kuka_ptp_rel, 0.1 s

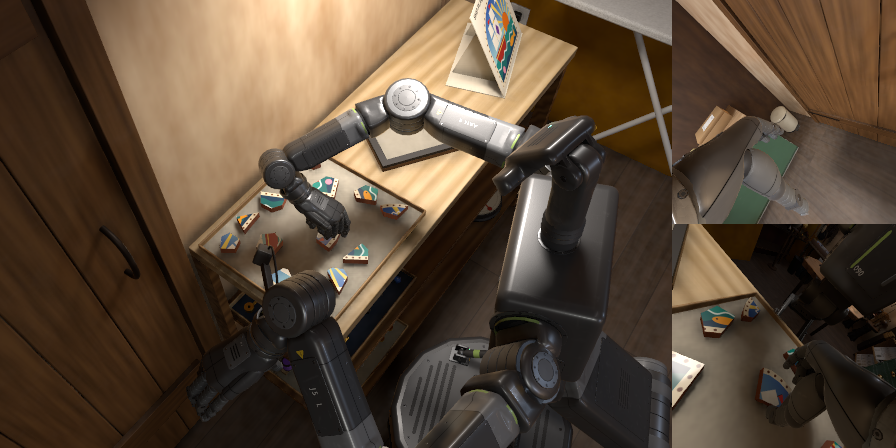R joints 102 12 -112 59 131 -103 -137, 490 -99 49, 0 0 -100, -100 0 0, 41, tips 15 8 124, 15 85 126, 6 44 74, -10 41 66, -21 39 60. L joints 131 64 -82 102 75 -115 66, 447 399 363, 0 -1 -100, -76 -65 1, 96, tips 15 12 123, 21 -106 124, 4 -106 125, -13 -107 122, -28 -104 102. Torso joints 217. Base. Camera 189 665 1240, 20 -54 -82, -95 -33 -1

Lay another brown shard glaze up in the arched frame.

R: PTP_REL {A1 0.04, A2 -0.22, A3 -0.07, A4 0.01, A5 -0.31, A6 0.12, A7 -0.09}
R: GRIP(41.7)
